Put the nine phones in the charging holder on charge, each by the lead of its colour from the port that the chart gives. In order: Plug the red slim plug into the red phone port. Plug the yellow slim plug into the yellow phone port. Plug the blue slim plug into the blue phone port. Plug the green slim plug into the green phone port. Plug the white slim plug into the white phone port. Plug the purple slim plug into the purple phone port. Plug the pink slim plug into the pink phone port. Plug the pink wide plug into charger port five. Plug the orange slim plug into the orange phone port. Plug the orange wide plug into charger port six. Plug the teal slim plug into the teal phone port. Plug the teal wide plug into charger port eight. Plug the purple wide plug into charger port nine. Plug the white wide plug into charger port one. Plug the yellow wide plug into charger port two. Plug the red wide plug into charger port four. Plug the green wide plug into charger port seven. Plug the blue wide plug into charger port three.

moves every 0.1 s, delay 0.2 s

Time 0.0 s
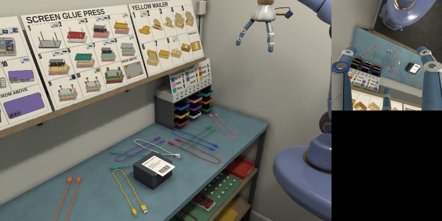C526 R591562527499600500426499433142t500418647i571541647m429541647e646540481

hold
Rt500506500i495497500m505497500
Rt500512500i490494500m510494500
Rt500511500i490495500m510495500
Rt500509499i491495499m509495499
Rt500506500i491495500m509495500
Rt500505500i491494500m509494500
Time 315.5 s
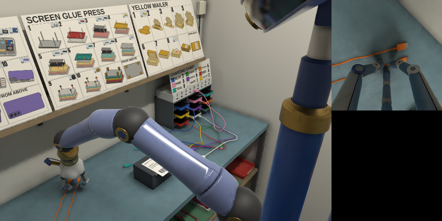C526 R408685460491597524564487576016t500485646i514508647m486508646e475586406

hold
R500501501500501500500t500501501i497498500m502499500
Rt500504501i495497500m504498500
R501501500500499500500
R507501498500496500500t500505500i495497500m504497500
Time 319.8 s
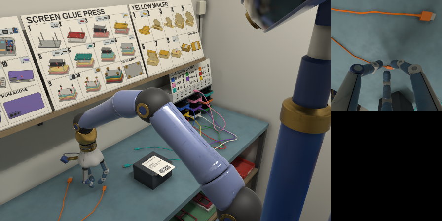C526 R429676456502600498535501594020t500482647i516509646m485509647e489577417

R511501505500531500500
R511501505500531500500
R509500504500526500500
R507500502500519500500
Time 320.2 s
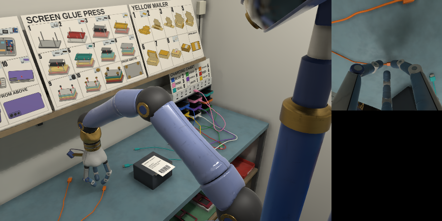C526 R433677458501600497569502572020t500482647i516509646m485509647e490575416

R505500501500514500500
R503500501
hold
R500500500500500500500
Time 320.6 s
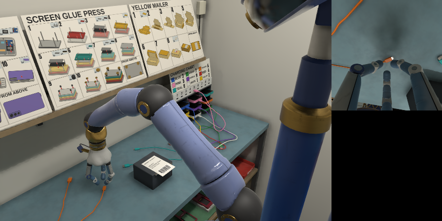C526 R436677459500600496586502551020t500482647i516509646m485509647e491574415

hold
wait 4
R500509500500501500500
R500517500500502500500
R500516500
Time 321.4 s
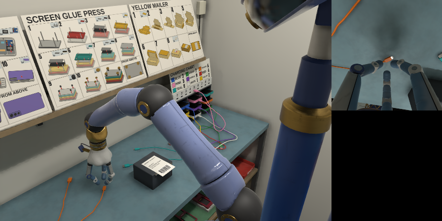C526 R436678459500600496586502550020t500482647i516509646m485509647e490575415

R501511500
R501509500
R500508500
hold
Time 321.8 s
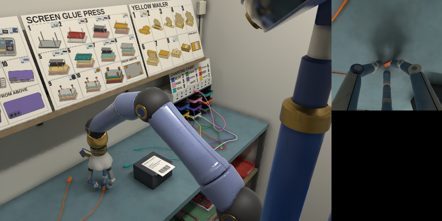C526 R436684459500600496587502549020t500482647i516509646m485509647e489577416

hold
hold
Ri501500502
R500503498
hold
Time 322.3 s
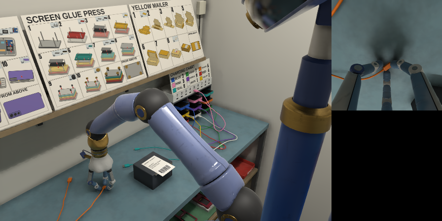C526 R436685459500600497587502549020t500482647i515509646m485509647e488577416

Ri501500502
R500504499
hold
Ri502500502
hold
R500503498t500503500m502498500
Rt500505500i502500501m504497500
Rt500505500m504497500
Rt500501500i500499500m501499499
Rt500502498i495497498m505497497
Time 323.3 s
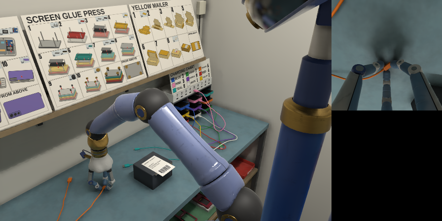C526 R436685459500600497587502549016t500486647i515509646m487508647e488577416

Rt500503498
R500503498501500500500
R500501497507497500500
R500499496513493500500
R500499496515486501500
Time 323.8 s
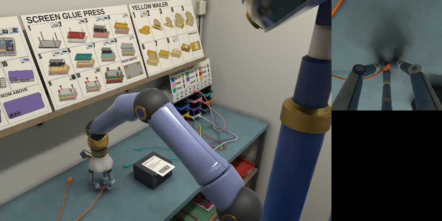C526 R436685459500600500587501550015t500486646i515509645m487507646e488576414

R499499497514478502500m505497498
R499498499508472502500i498499500m504497498
R499499499503469501500t500502499i499499500m503498498
R499500500500469500500m503497498
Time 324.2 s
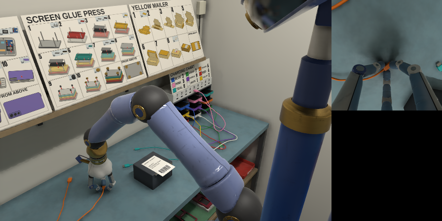C526 R436684458495598519571490570013t500486646i513508645m488507646e490570408

R499499499500469500500i498499499m504497498
R500499499500474500500t500504499i497499499m504496498
R500500500499480500500e512501516
R499500500499489500500
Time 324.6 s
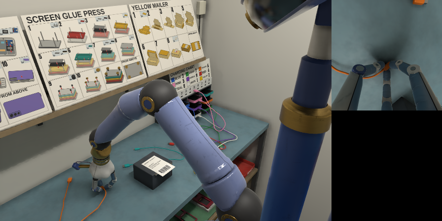C526 R435684458486598516532489594013t500486646i513507646m488507646e495569413

hold
Rt500502498i499499499m503497498
hold
R501500500500500501500t500502499
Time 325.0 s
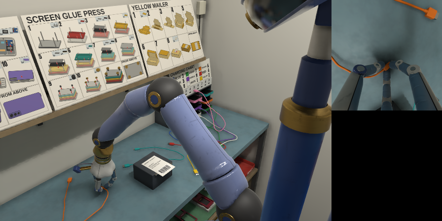C526 R435684458484598514518489598013t500486646i513508646m487507646e497569416

R501500499503500504500i499500500m502497499
R501500499507500509500t500502500
R502501498512500514500t500501499i500501500m501498499
R504501498515500517500m501498499
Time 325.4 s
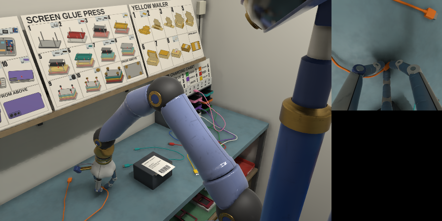C526 R435684458480597517519487597013t500486646i513508646m487507646e498567414

R504502496515500519500t500501500i500499500m502499500
R503503497515500520500i500499500
R503503498516500519500
R503503498516501519500t500499500i500501500m500498499
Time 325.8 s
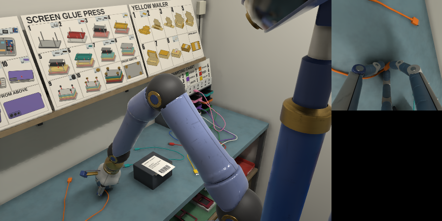C526 R436684457456582536524472593013t500486646i513508646m487508646e494564403

R503504499514501517500
R503504500513500514500i501500500m501498499
R502503500510500510500
R501502500507501507500
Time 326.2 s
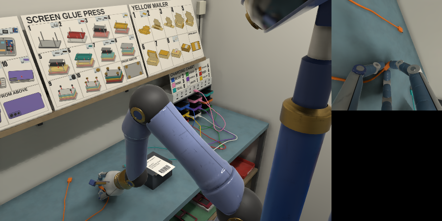C526 R436684457437558552534460585014t500486646i513508646m487508646e484571399

R500502500504501504500
hold
hold
Rt500503499i498499499m501497499
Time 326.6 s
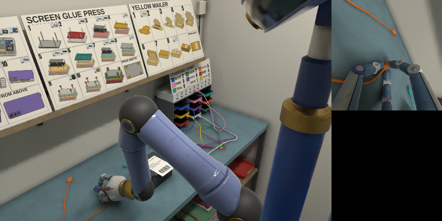C526 R437684457433547557538456581014t500485646i514508646m488508646e481575400

R500501500t500506498i494497497m505494497
R500498500t500509496i489494495m509491494
R500494500t500510495i489494494m511490493
R500488500t500506498i497498499m506492496
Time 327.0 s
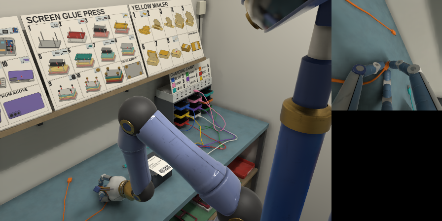C526 R437684457433547557538456581009t500487646i509505643m489508646e481575399

R500485500t500503499i505503503m502494498
R500490501t500504498i505503503m503493497
Rt500504498m502494498
hold
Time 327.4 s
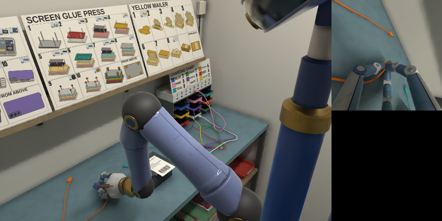C526 R437679457433547557538456581007t500487646i507504643m489508646e484571398

hold
Rt500504498
hold
hold
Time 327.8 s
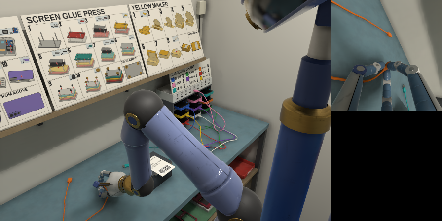C526 R437679457433547557538456581009t500486646i509505644m488507646e484571398

R500488499498499497500
R500474499495499494500e529470488
R500460498492499490500t500505498i499499499m505494497e546459483
R499450498489499487500t500506497i497498498m506493496e559458483
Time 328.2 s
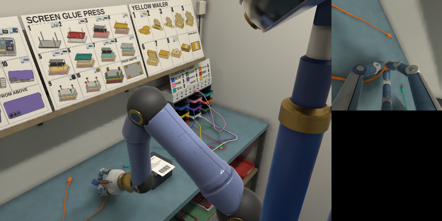C526 R437673457434552555536457583009t500486646i509505644m488507646e490564396

R500444499489499487500t500507497i496498498m507492495
R500444499491499489500t500508496i496498498m509491494
R499444499494499491500t500509496i496498498m510491494
R499443500496499493500t500509495m510490493
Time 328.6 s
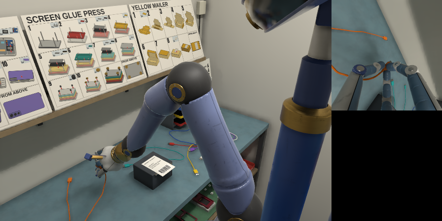C526 R436651456444570545527465589006t500487646i505503642m489507646e515549390

R499444499497500495500
R498445498497500497500i498499499
R497445498
R497445499498500499500
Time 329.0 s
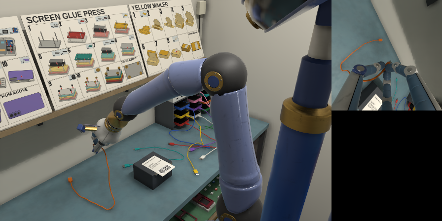C526 R436627455450576541525467591004t500487645i504502641m489507646e529545386

R497446499498500498500
R497447499
R498455499499500499500m509489494
R499464499
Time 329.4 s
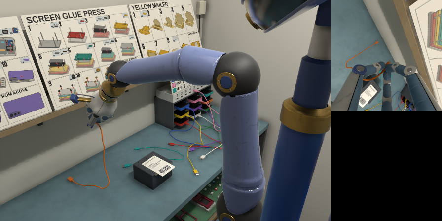C526 R436603455451578539524469592004t500487645i504502641m489507646e533545383

R499469500
R501470500501500501500t500507497i501500500m507489495
R501471500502501502500t500506497i502502501m505491495
R501471499502501503500
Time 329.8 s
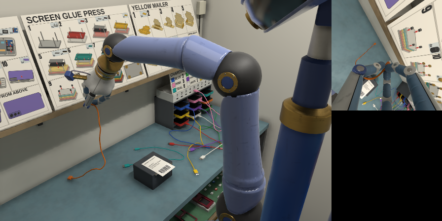C526 R436586454451578540524468592005t500487646i504502641m489507646e533544382

R501471499502501503500t500505498i504502502m504493497
R502471500502501502500t500504498i504502502m503495498
R501472500502500502500
R501472500502500503500
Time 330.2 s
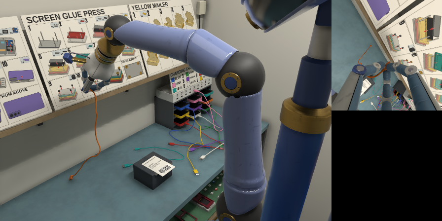C526 R436575454449575542526467591008t500487646i507504643m488507646e534544381

R502471499502501503500
R502471499502501502500
R501471500502501502500
R501471500502501503500
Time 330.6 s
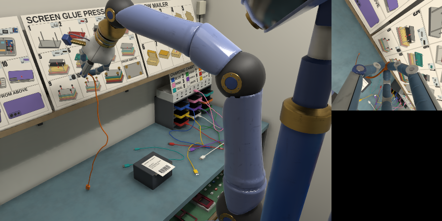C526 R437562454447572545528465589009t500487646i509505643m488507646e534544382

R502471499503501503500
R502471499503501502500
R501471500502501502500
R501472500502501503500
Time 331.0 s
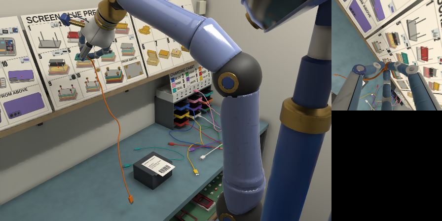C526 R438549453445568548531463588009t500487646i509505643m488507646e532545383

R501472500502501503500
R502473500502500502500
R501484500501500501500m504494497
R500495500t500505498i498499499m505493496
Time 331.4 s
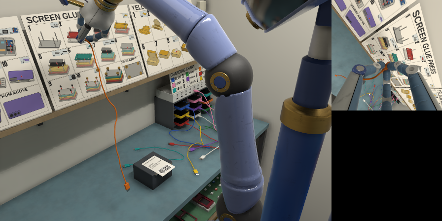C526 R438535453443565550533462586009t500487646i509505643m488507646e528546386

Rt500504498i499500500m504494497
Ri500500501m503494498
hold
Ri501500500
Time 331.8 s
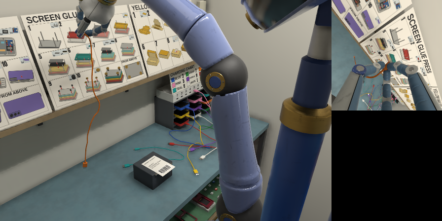C526 R438535453443565551533462586009t500486646i508505643m488507646e527546387

hold
hold
R500499500
hold
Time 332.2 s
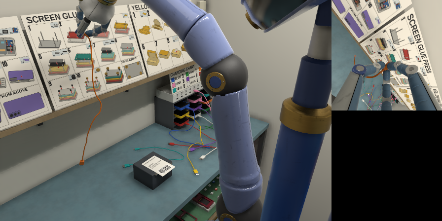C526 R438535453443565551533462586009t500486646i509505643m487507647e527546386

R500500500
hold
hold
hold
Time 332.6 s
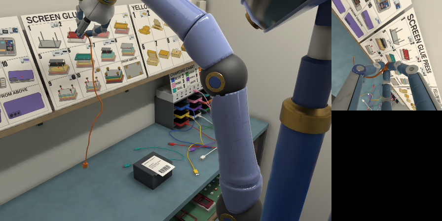C526 R438535453443565551533462586010t500486646i509505643m487507647e527546387

hold
hold
hold
hold
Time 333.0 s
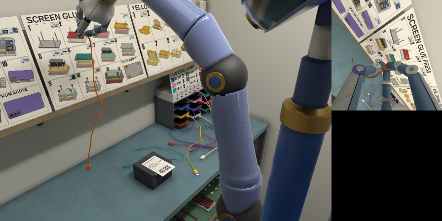C526 R438535453443565551533462586010t500486646i509505643m487507647e527546387

hold
hold
hold
Rt500503499m505495497
